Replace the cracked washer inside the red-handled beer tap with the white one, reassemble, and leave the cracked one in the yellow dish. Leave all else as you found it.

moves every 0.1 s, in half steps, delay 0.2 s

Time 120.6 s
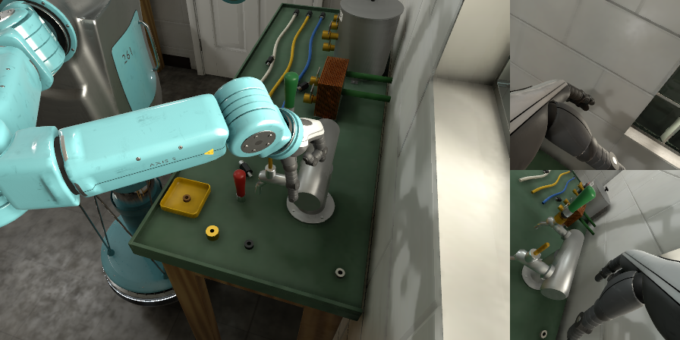C547 R516604347523597492558493581046t515503626i515586621m506544574e427562308 L513538435533535412406501466096t515512623i521394624m504394625e482586503

R486498496500506500500t500504493i501490489
R497520492500506500500t500509487i501490496
R513542487500506503500t500511484i500497499
R529556482500508503500t500511487i500496500
R542566479500512503500t501510493i500498500
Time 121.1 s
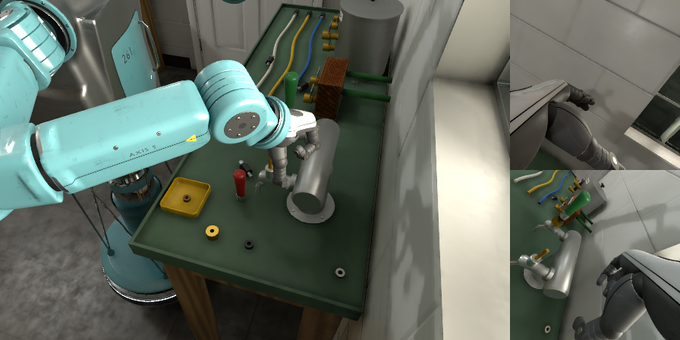C547 R516608345521597491563494577028t516514611i517572608m506544574e424563307 L513538435533535412406501465096t515512623i521394624m504394625e482586503

R549570479498514501500t499499502i500498500
R551572477498514501500t500501500i501496499m500500498e546504517
R549572479498514501500t501503499i500499500m501500500
R549572481497514502500t501503497m500500501
R548578483497514502500m500500501
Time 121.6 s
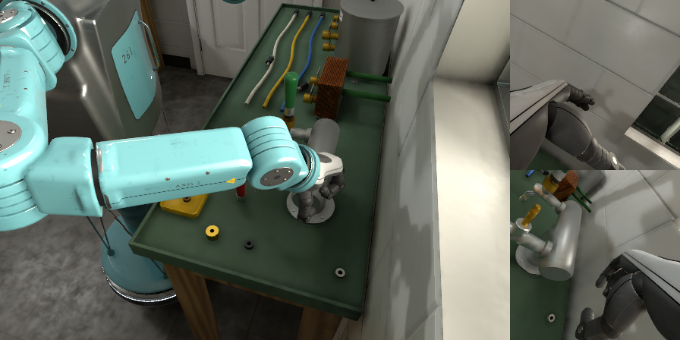C547 R527625339517598488572496570021t516520608i517569607m506544573e435565311 L513538435533535412406501465096t515512623i521394624m504394625e482586503

R543580484498514501500t500502499i500501500
R537582486498514501500t500502500
R531584488497514500500
R525584490497512500500e536536530
R518578493498510501500e531534529
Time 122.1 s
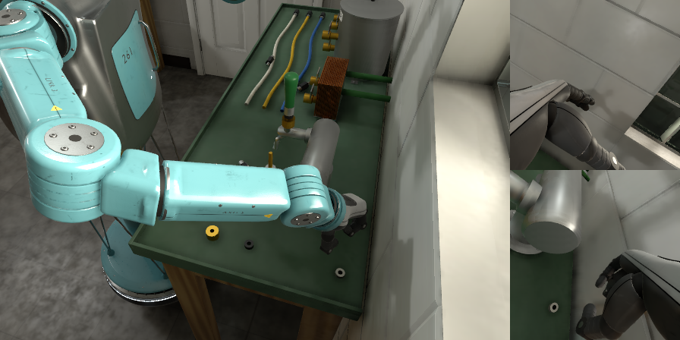C547 R538647335513598484580499560018t517523606i517570607m506544574e448574319 L513538435533535412406501465096t515512623i521394624m504394625e482586503

R510570497498510501500
R506556498
R503538500
R500520500499502498500
R500506500
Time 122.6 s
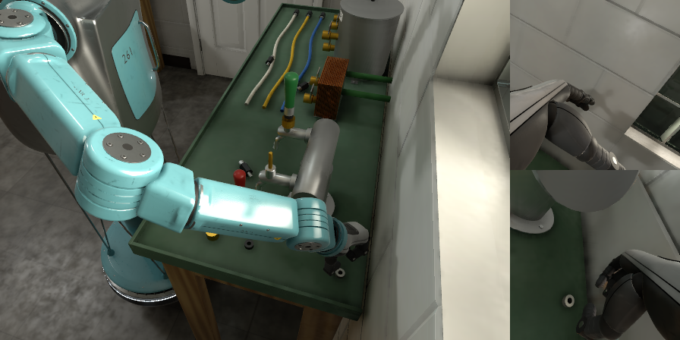C547 R541664334511598483584500555018t517523606i517570607m506544574e454583325 L513538435533535412406501465096t515512623i521394624m504394625e482586503

R500500500500500500500
hold
R500500500
R502502499
R500516500
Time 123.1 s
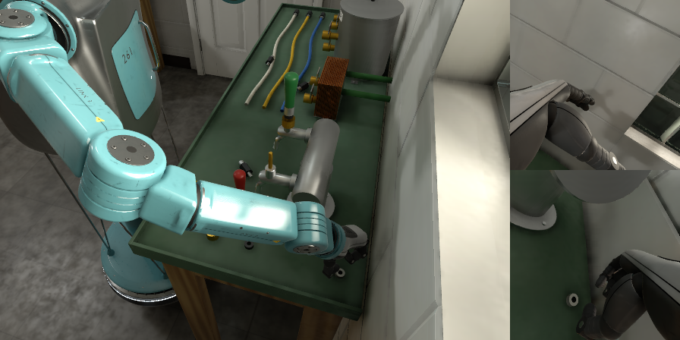C547 R541665334511598482584500554018t517523606i517570607m506544574e454583325 L513538435533535412406501465096t515512623i521394624m504394625e482586503

R500534500
R500544500
R500544500
R500538500
R500528500
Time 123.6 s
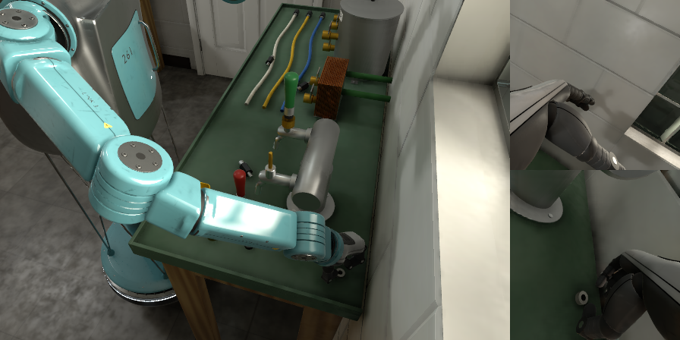C547 R541673334511598483584500554018t517523606i517570607m506544574e455590328 L513538435533535412406501465096t515512623i521394624m504394625e482586503

R499514498
R500504500
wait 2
Rt501505500i501495500
Rt501511500i501489501
Rt501511500i501489501
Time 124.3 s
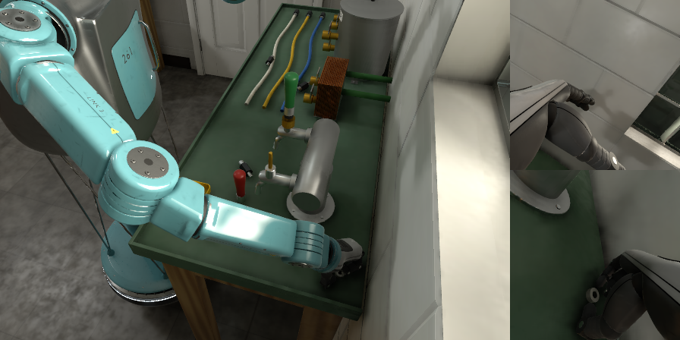C547 R541677334511598483584500554018t517523606i517570607m506544574e455593330 L513538435533535412406501465096t515512623i521394624m504394625e482586503

Rt500508500i500495500
Rt500501500
Rt500495498i501498498m500500499
Rt500496498i501496498m500500497
Rt500499498i501494498
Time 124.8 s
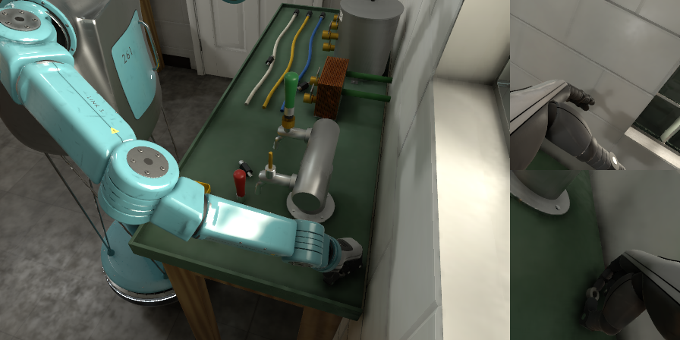C547 R541677334511598483584500554006t517531607i518562608m506544574e455593330 L513538435533535412406501465096t515512623i521394624m504394625e482586503

R500494500t500503500i500496500m500500497
R500482500m500500497
R500466500499498498500m500500497
R498448501498492497500t501503499i501496499m500500497e493460475
R496430501498480494500i501496498m500500497e482458468
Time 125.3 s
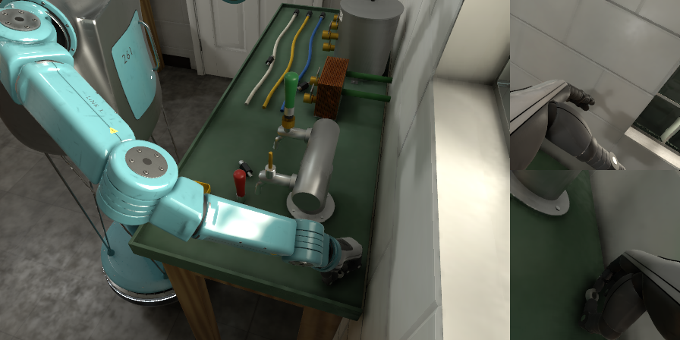C547 R541675334511598482584500554006t517530606i518560608m506544570e454590328 L513538435533535412406501465096t515512623i521394624m504394625e482586503

R494414502495464491500m500500497e471462464
R491402505492454486500e466466463
R487398510489448483500e465468466
R484396512488446484500t499501499i501495498m500501499e468468472
R481398515483446485500e471468477
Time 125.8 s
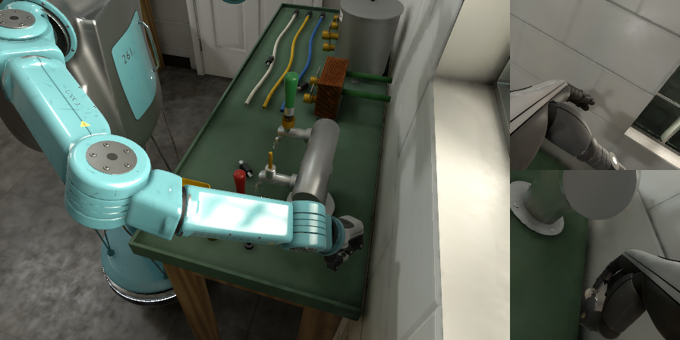C547 R539650335528594482561497579005t519531607i518560609m506544565e447580319 L513538435533535412406501466096t515512623i521394624m504394625e482586503

R479400519483446488500e479466483
R476400521485446494500e491468492
R473400527486446501500e502464499
R468404531487446506500e512462506
R461408538488446507500
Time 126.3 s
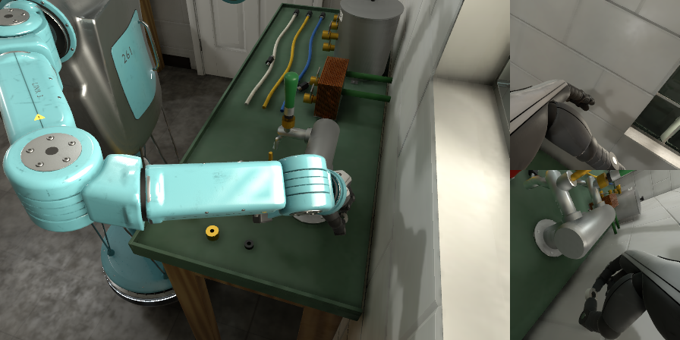C547 R534622341544589488515506599006t518531607i519560609m506545565e442571315 L513538435533535412406501465096t515512623i521394624m504394625e482586503

R458412544488448504500
R450422550489448509500
R447432555491446515500
R443452563495446519500
R438476570499446524500e529482523
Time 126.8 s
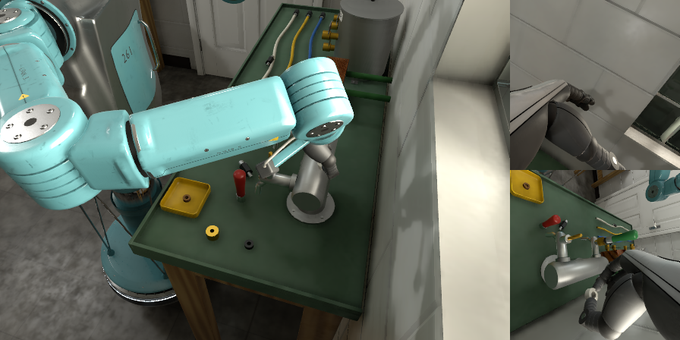C547 R523602352543590498470516594006t518531607i519560609m506545565e446562317 L513538435533535412406501466096t515512623i521394624m504394625e482586503

R438508567500444526500
R448544557500444523500
R462570543502450522500
R478580527504462518500
R488574514502476512500
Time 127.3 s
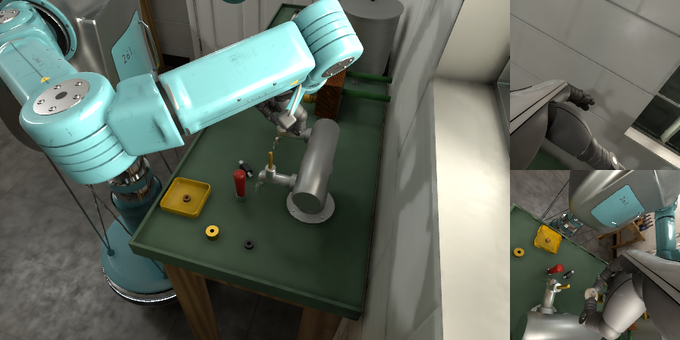C547 R507603369521597514425507566006t518531607i519560609m506545565e454564324 L513538435533535412406501465096t515512623i521394624m504394625e482586503

R495558507501488504500e514518512
R498538501500496503500
hold
R500504500500500500500
hold
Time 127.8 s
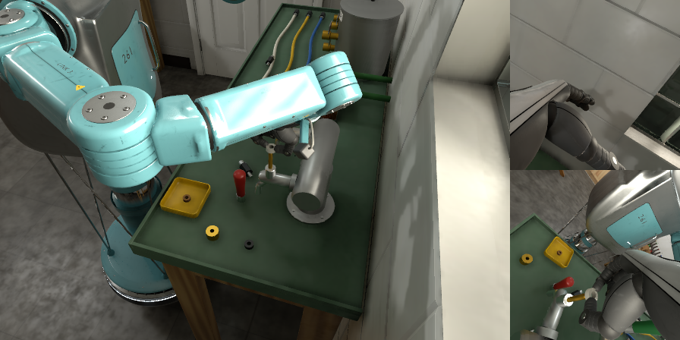C547 R504618372511598518415500553006t518531607i519560609m506545565e458569327 L513538435533535412406501465096t515512623i521394624m504394625e482586503

hold
R500500500
R501502502
R500506503
R498510501
R500510500
R502510499
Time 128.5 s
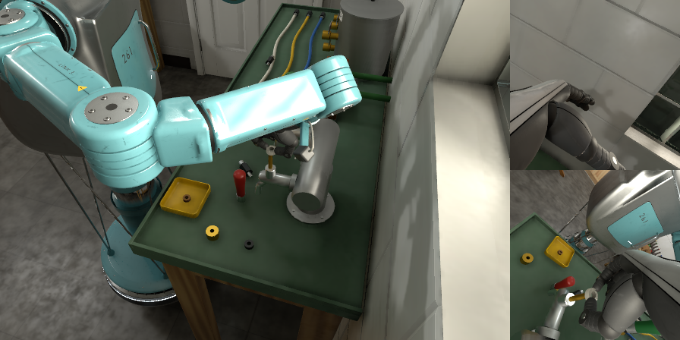C547 R504620372511598518415500553006t518531607i519560609m506545565e458569327 L513538435533535412406501465096t515512623i521394624m504394625e482586503

R500510500498500501500
R500512500492500503500t499501499i500495497
R501512502489500506500
R501510502489500506500
R501510502488500507500
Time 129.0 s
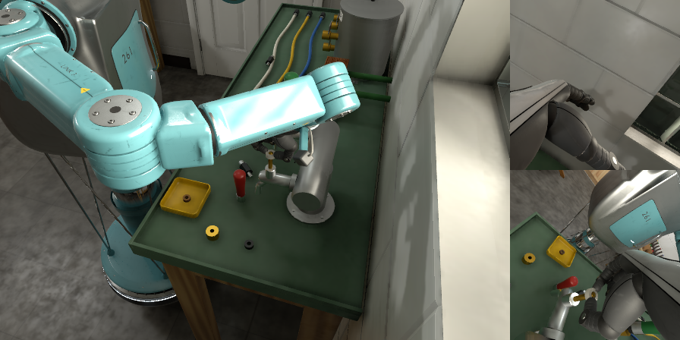C547 R504622372509599514415500553006t518531607i518560608m506545565e459570328 L513538435533535412406501465096t515512623i521394624m504394625e482586503

R502512499488500507500
R500512500488500507500
R500512500488500507500
R501512502491500507500
R502512499
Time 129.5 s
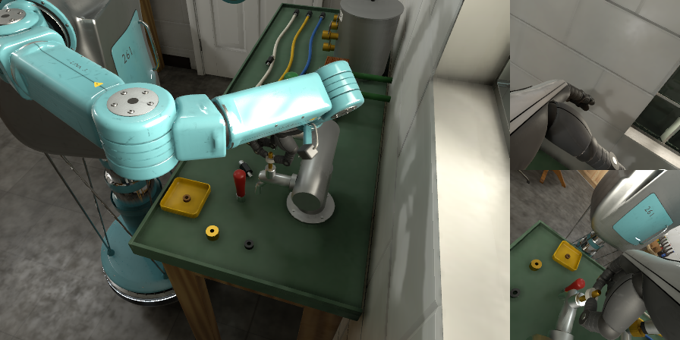C547 R504625371503600504415501553006t518531607i518560608m506545565e463570332 L513538435533535412406501465096t515512623i521394624m504394625e482586503

R502512499498500501500
R500512500
R500512500
R500512500
R500510500
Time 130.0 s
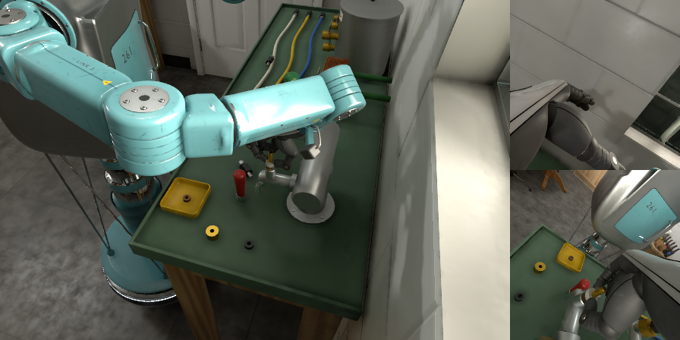C547 R504628371500600500415500553006t518531607i518560608m506545565e464572334 L513538435533535412406501465096t515512623i521394624m504394625e482586503

R500510500
R500508500
hold
R500504500
hold
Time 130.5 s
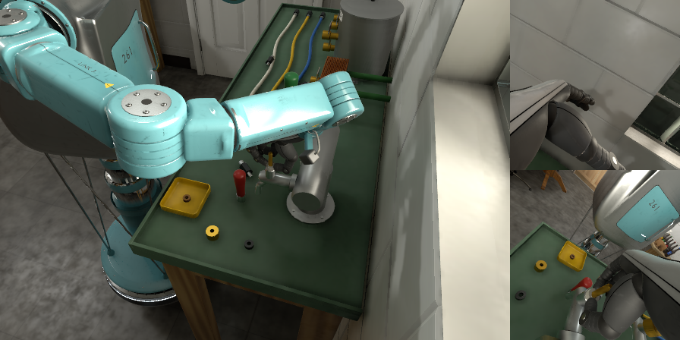C547 R504630371500600500415500553006t518531607i518560608m506545565e464573334 L513538435533535412406501465096t515512623i521394624m504394625e482586503

hold
R500500500
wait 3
Rt500501500i501497499
R502504499t500500499i500499500
Rt500499500i500501500
Rt500498500i500502500
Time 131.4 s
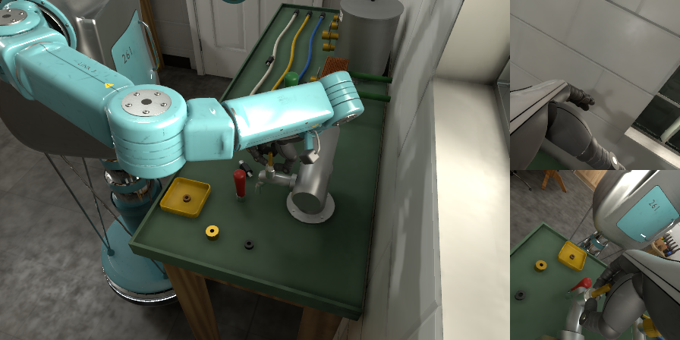C547 R504630371500600500415500553006t518531607i518560608m506545565e464573334 L513538435533535412406501465096t515512623i521394624m504394625e482586503

Rt500497500i500502500
Rt500497500i500503500
Rt499493500i499509499m500499503
Rt499495500m500499505
Rt499497500i499506500m500500506
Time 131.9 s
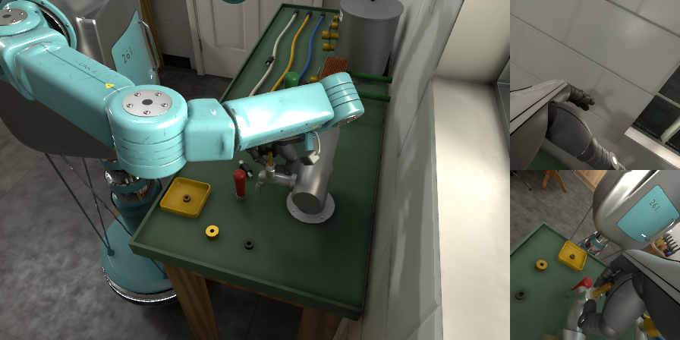C547 R504631371500600500415500553011t518527606i518563608m506545565e464573334 L513538435533535412406501465096t515512623i521394624m504394625e482586503

Rm500500506
hold
Rm500500503
R500496500
R500484500i500499500
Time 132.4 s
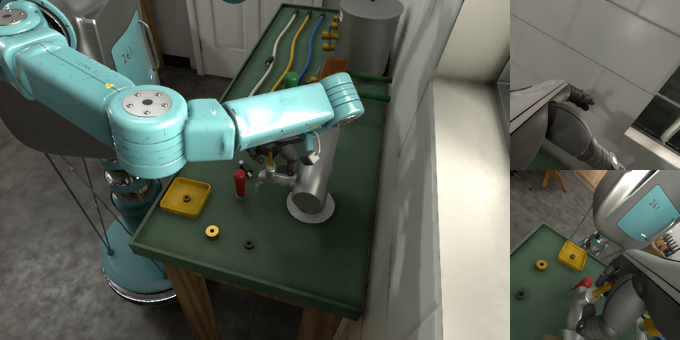C547 R504631371500600500415500553019t517523606i517571608m506544573e464573334 L513538435533535412406501465096t515512623i521394624m504394625e482586503

R500468500
R500450500
R496434501499500496500
R486424498499502486500
R468436489497504474500e449462446
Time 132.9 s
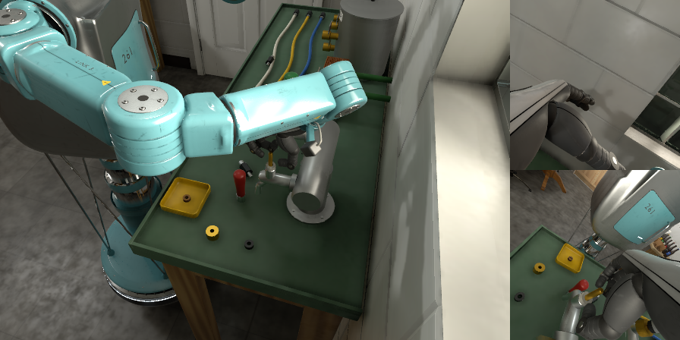C547 R504623371501600500415500553018t517523606i517570608m506544574e463569332 L513538435533535412406501465096t515512623i521394624m504394625e482586503

R445470482496508460500e414474420
R426508477494514451500
R417542476496522447500
R419568478501530450500
R424582481512540470500
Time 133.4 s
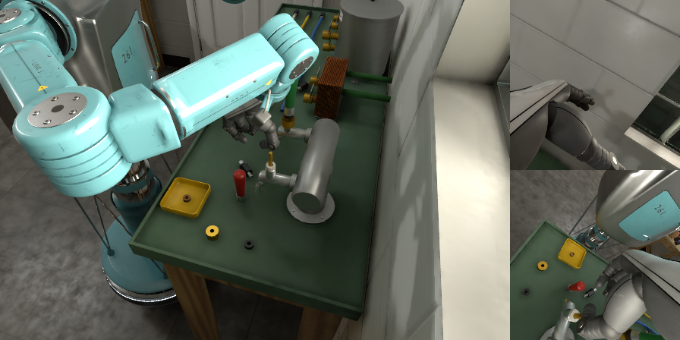C547 R492614367534594494426531559018t517523606i517570608m506544574e438565312 L513538435533535412406501466096t515512623i521394624m504394625e482586503

R435586483521548491500
R449586484529558505500
R462582487534564517500
R474578490535568531500
R485574491534570539500
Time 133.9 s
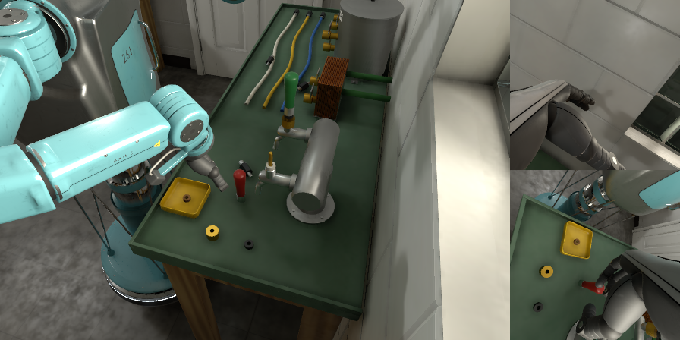C547 R475636362544589488466529589018t517523606i517570608m506544574e410570305 L513538435533535412406501466096t515512623i521394624m504394625e482586503

R491574492531570542500
R495570494524564540500
R498560497515546529500
R499544498508526517500
R499524498502512506500
